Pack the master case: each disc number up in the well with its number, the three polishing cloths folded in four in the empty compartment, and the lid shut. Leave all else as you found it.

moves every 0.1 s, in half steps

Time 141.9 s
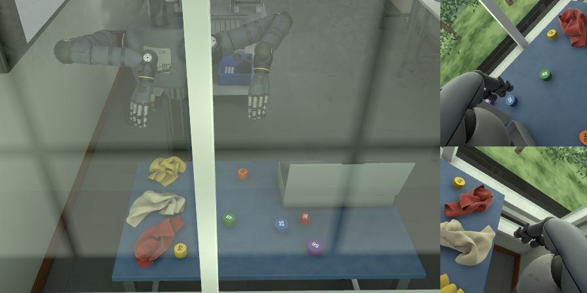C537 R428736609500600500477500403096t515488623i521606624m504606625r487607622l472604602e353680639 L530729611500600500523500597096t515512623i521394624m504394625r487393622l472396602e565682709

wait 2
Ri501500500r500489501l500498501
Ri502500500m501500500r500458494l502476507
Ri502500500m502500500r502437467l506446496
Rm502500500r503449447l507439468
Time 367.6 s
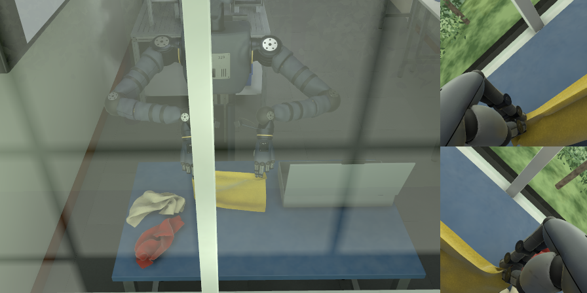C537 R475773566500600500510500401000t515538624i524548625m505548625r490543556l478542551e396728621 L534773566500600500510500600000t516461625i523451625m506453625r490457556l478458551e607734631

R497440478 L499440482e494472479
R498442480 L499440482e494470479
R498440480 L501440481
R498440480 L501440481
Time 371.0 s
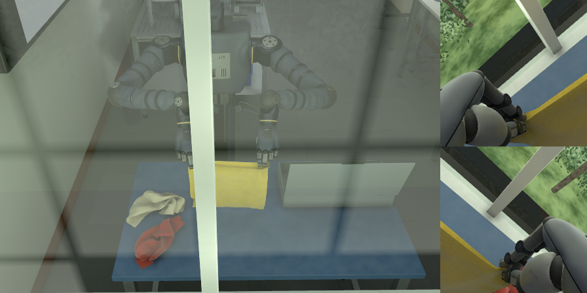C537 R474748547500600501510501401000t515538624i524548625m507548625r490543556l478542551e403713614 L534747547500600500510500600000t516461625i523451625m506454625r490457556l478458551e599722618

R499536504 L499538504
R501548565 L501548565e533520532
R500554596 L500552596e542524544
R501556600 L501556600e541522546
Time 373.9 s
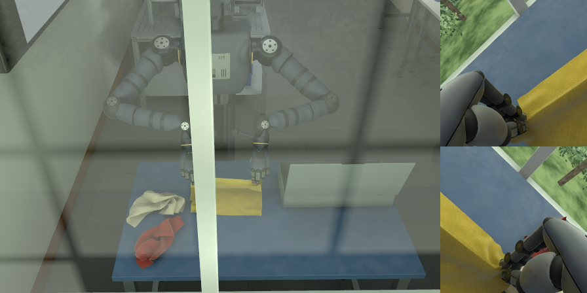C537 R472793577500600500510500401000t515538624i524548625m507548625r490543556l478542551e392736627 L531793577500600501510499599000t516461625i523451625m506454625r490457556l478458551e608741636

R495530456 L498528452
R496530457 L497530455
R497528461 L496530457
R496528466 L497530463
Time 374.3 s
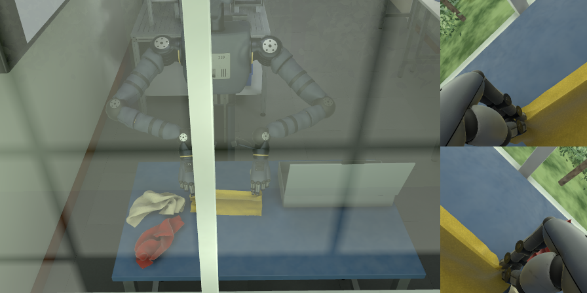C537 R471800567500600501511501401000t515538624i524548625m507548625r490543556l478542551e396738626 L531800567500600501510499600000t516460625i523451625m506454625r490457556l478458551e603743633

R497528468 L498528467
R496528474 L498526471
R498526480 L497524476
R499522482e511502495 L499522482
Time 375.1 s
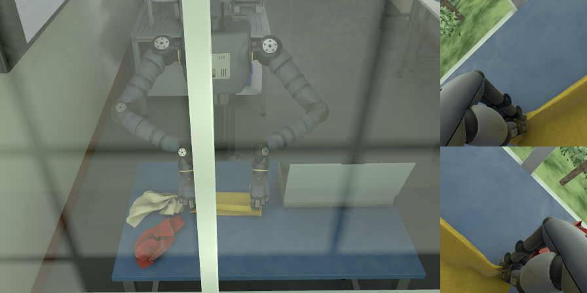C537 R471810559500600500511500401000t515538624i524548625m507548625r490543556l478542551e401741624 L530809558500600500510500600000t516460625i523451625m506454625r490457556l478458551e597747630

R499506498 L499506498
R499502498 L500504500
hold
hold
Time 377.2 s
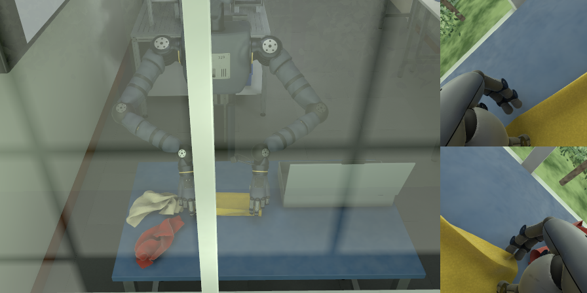C537 R470810558500600500511500401036t515521624i524572625m506572625r490541565l479540559e401741624 L530810557500600500510500600035t515478625i524429625m506428625r490460566l479460559e596748630

R501482502t500498500 L500482500
R501478502500498500500t500496500i500503500m500503500 L500480500t500503500i500497500m500497500
R502474506500494500500t500488500i500511500m500511500 L498474501500506500500t500511500i500489500m500489500e508482493
R505472511500490500500t500487500i500512500m500512500 L496470501500512500500t500513500i500488500m500487500
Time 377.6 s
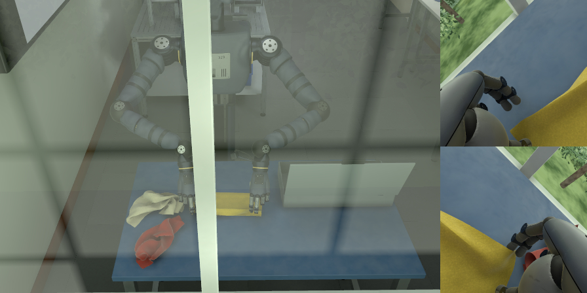C537 R470806559500600500512500401047t515516625i524578625m506578625r490541565l479540559e399739624 L530806557500600500512500599047t515484625i524422625m506422625r490460566l479460559e598745629

R510472518500482500500 L494472502500518500500
R513474523500476500500i500504500m500504500 L492474502500522500500
R516476531500470500500 L490476503500530500500
R519480536500466500500e480476502 L489478503500534500500
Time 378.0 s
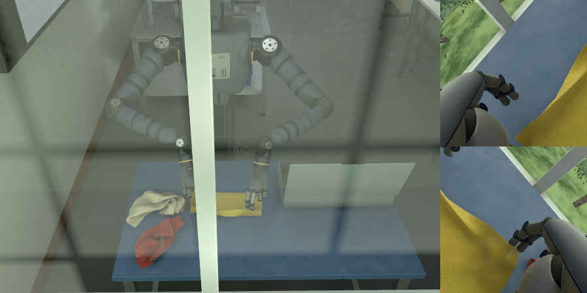C537 R474800565500600500532500405066t515506624i524587625m506587625r490541565l479540559e396736625 L528799558500600500531500595066t515494625i524413625m506413625r490460566l479460559e600741629

R519480536500464500500 L490478503500536500500
R519478536500462500500 L489480503500538500500
R519480536502462499500 L489480503501538502500
R519480536502464499500 L489478503501536502500
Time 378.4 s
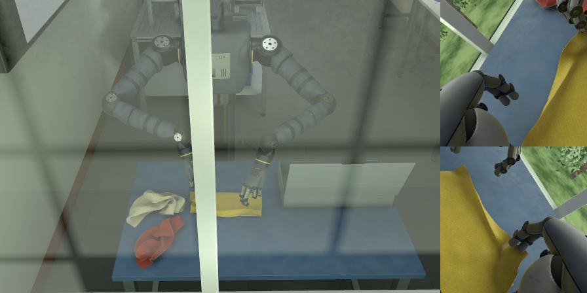C537 R478795573500600500557500418066t515506624i524587625m506587625r490541565l479540559e392731625 L525795559500600500556500583067t515494625i524413625m506413625r490460566l479460559e602736627

R517482530500470500500 L490482503500530500500
R514484525500474500500 L490486503500526500500
R510490520502480499500 L492490502500520500500
R507492515502486499500 L496490501500514500500e503486495
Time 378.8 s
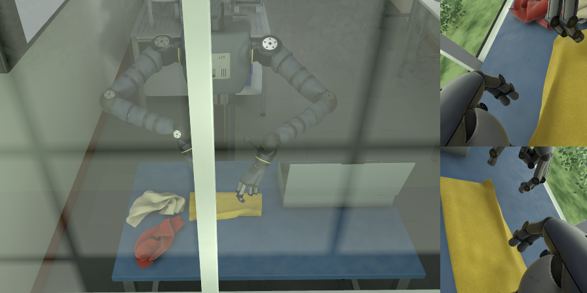C537 R481792578500600500571500429066t515506624i524587625m506587625r490541565l479540559e390727625 L524792559500600500570500571067t515494625i524413625m506413625r490460566l479460559e603733626

R504496507
R501498502500498500500
R500500500
L498500501
hold
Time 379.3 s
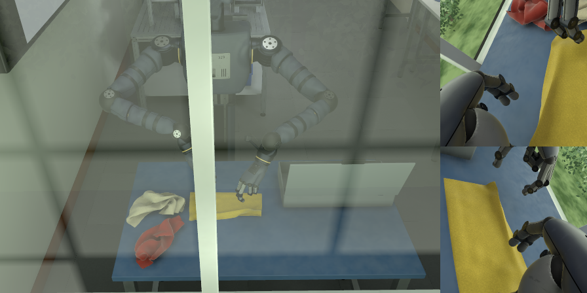C537 R481792578500600500572500431066t515506624i524587625m506587625r490541565l479540559e390727625 L523792559500600500571500570067t515494625i524413625m506413625r490460566l479460559e603732625

hold
R505502503500492500500 L494502502500508500500
R512506507500484500500 L488506502500516500500
R519510509500478500500e511490488 L479510500500524500500
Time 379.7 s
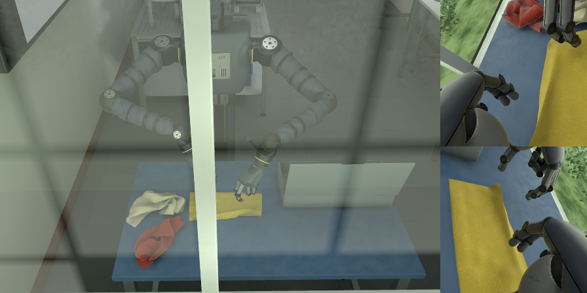C537 R482792579500600500575500434066t515506624i524587625m506587625r490541565l479540559e391726624 L522792560500600500574500567067t515494625i524413625m506413625r490460566l479460559e602732625

R524512510500470500500 L475512499500532500500
R526512511499466498500 L471512500501534502500
R527514513499466498500 L471512500501534502500
R527514513500468500500 L471512500500534500500
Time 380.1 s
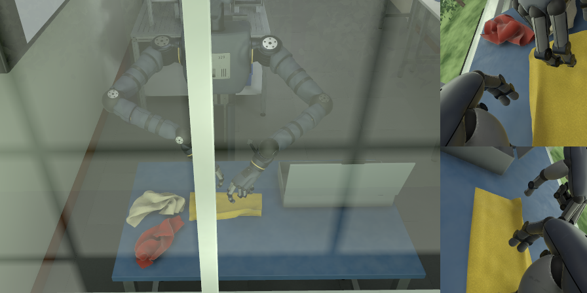C537 R487796581500600500589500454066t515506624i524587625m506587625r490541565l479540559e395724621 L516795559499600500589500546067t515494625i524413625m506413625r490460566l479460559e596734621

R527512513500468500500 L471514500500534500500
R526518511500470500500 L471516500500534500500
R527522506500472500500 L471520502500532500500
R526528505501476502500 L471524502499528498500
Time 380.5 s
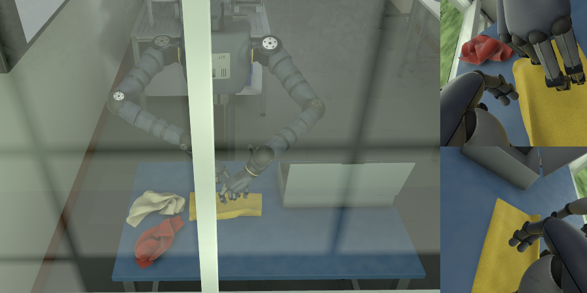C537 R493799584500600500597500476066t515506624i524587625m506587625r490541565l479540559e401726618 L510799560500600500597500522067t515494625i524413625m506413625r490460566l479460559e589737617

R528530502501478502500 L471530502499526498500
R527532500500480500500 L471534502500524500500
R527534500500482500500e537520491 L474534504500522500500
R523532499501486502500 L476532503499518498500
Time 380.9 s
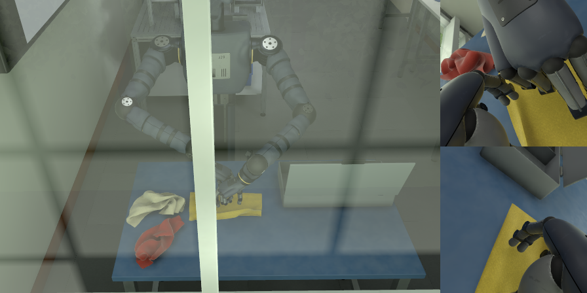C537 R499806584499600500600501491066t515506624i524587625m506587625r490541565l479540559e408730616 L504806560500600500600500504067t515494625i524413625m506413625r490460566l479460559e579740615

R516528499500488500500 L480530504499514498500
R509526502 L488528502499510498500
R504522501500498500500 L494524500
R500518500 L498518501
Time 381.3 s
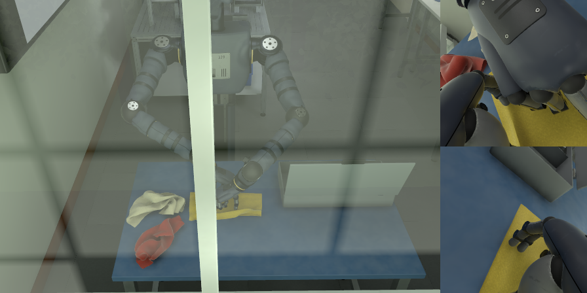C537 R502812584499600500600501496066t515506624i524587625m506587625r490541565l479540559e413734616 L501812560502600500600498497067t515494625i524413625m506413625r490460566l479460559e573743614

R500514500 L500516500e496502499
R500512500 L500514500e498500499
R500512500 L500512500
R500508500 L500508500
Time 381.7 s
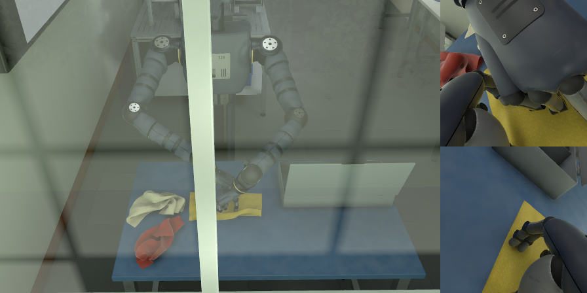C537 R502815584499600500600501496066t515506624i524587625m507587625r490541565l479540559e414736616 L501815560502600500600498497066t515494625i524413625m506413625r490460566l479460559e572744614

R499506502
hold
R498506501m500501501
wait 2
Rt500505500i500495500m500495501 Lt500496499i500506500m500505500
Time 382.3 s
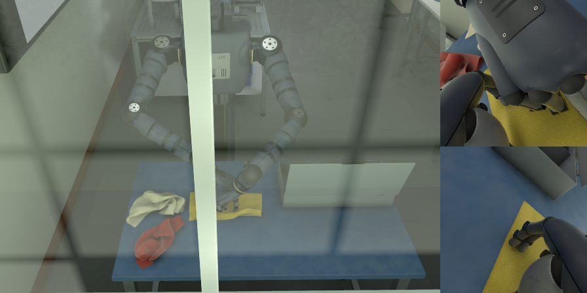C537 R502815584499600500600501496066t515506624i524587625m506587625r490541565l479540559e413736616 L501815560501600500600499497066t515494625i524413625m506413625r490460566l479460559e572744614

hold
Rt500505500i500495500m500495500 Lt500495500i500506500
R498508501t500504500i500495500m500495500 Lt500495500i500505500m500505500
Rt500504500i500495500m500495500 Lt500495500i500505500
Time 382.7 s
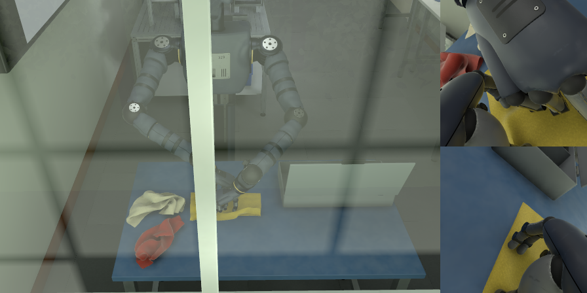C537 R502815584500600500600500496055t515511624i524582625m506582625r490541565l479540559e413736616 L501815560501600500600499497055t515489624i524420625m506418625r490460566l479460559e572744614

Rt500504500i500495500m500495500 Lt500495500i500505500m500504500
Rt500504500i500495500m500495500 L502506499t500496500i500505500m500504500
Rt500504500i500495500m500496500 Lt500496500i500505500m500504500
Rt500504500i500495500m500496500 Lt500496500i500505500m500504500
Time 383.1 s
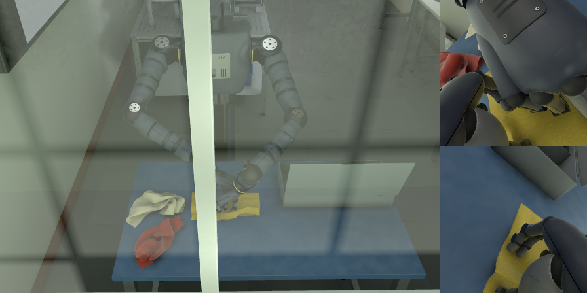C537 R502815584499600500600501496046t515515624i524577625m506576625r490541565l479540559e414736616 L500815560501600500600499497045t515484624i524425625m506423625r490460566l479460559e572744614

Rt500504500i500495500m500496501 Lt500496500i500504500m500504500
Rt500504500i500495500m500496501 Lt500496500i500504500m500504500
Rt500504500i500495500m500496500 Lt500496500i499504500
Rt500505500i500495500m500495500 Lt500496500i499504500m500504500
